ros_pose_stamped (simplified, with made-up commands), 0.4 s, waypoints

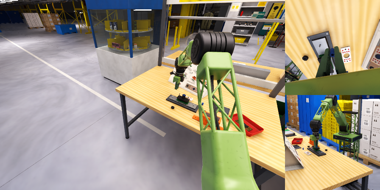R 978 261 87, 1 0 -100, 95 -30 1, 13. Base. Camera 22 226 666, 76 29 -58, 35 -93 0
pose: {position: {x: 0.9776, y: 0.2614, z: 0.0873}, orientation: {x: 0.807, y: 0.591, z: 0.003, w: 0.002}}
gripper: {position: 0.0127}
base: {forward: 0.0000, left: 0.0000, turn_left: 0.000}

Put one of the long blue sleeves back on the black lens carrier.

pose: {position: {x: 0.9197, y: 0.2296, z: 0.1036}, orientation: {x: 0.807, y: 0.591, z: 0.000, w: 0.001}}
gripper: {position: 0.0082}
base: {forward: 0.0000, left: -0.0001, turn_left: 0.000}
